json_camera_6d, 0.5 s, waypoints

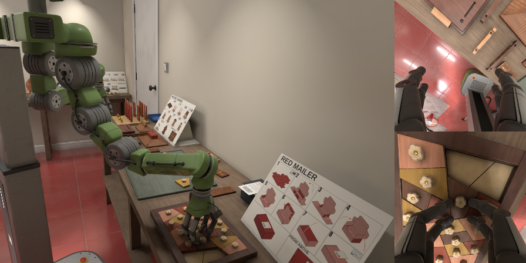R 8 343 906, -4 95 30, -76 17 -63, 30, tips 19 -22 147, 18 23 147, -18 22 146, -18 -21 147. L -620 -134 1741, -5 95 30, 90 17 -40, 126, tips 18 74 147, 18 -74 147, -18 -74 147, -18 74 147. Base. Camera 640, 4 -95 -30
{"right": {"position": [0.008, 0.343, 0.906], "rotation": [0.649, 0.256, -0.716, -0.759, 0.168, -0.629], "gripper": 0.030, "thumb": [0.019, -0.022, 0.147], "index": [0.018, 0.023, 0.147], "middle": [-0.018, 0.022, 0.146], "ring": [-0.018, -0.021, 0.147]}, "left": {"position": [-0.620, -0.134, 1.741], "rotation": [0.434, -0.252, 0.865, 0.900, 0.171, -0.401], "gripper": 0.126, "thumb": [0.018, 0.074, 0.147], "index": [0.018, -0.074, 0.147], "middle": [-0.018, -0.074, 0.147], "ring": [-0.018, 0.074, 0.147]}, "base": [0.000, 0.000, 0.000]}

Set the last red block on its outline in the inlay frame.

{"right": {"position": [0.003, 0.307, 0.915], "rotation": [0.652, 0.255, -0.714, -0.757, 0.170, -0.631], "gripper": 0.032, "thumb": [0.019, -0.024, 0.147], "index": [0.018, 0.025, 0.147], "middle": [-0.018, 0.023, 0.146], "ring": [-0.018, -0.023, 0.146]}, "left": {"position": [-0.620, -0.134, 1.741], "rotation": [0.434, -0.253, 0.865, 0.900, 0.170, -0.402], "gripper": 0.126, "thumb": [0.018, 0.074, 0.147], "index": [0.018, -0.074, 0.147], "middle": [-0.018, -0.074, 0.147], "ring": [-0.018, 0.074, 0.147]}, "base": [0.000, 0.000, 0.000]}
